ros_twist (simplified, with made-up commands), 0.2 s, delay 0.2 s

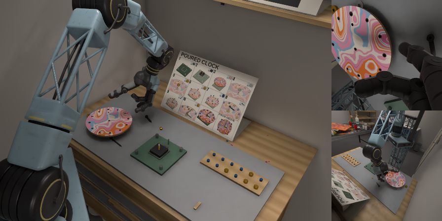R 490 565 980, -41 7 -91, 88 -21 -42, 68, tips 0 -117 160, 30 28 188, 0 -26 127, -30 8 177. Camera 164 -516 1778, 32 74 -59, 92 -39 2

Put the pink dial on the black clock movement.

twist: {linear: {x: 0.001, y: 0.001, z: -0.003}, angular: {x: 0.00, y: 0.00, z: 0.00}}
gripper: {position: 0.068}
thumb: {thumb_x: 0.000, thumb_y: 0.007, thumb_z: -0.002}
index: {index_x: 0.000, index_y: -0.024, index_z: -0.007}
middle: {middle_x: 0.000, middle_y: 0.005, middle_z: -0.016}
ring: {ring_x: 0.000, ring_y: 0.000, ring_z: 0.000}
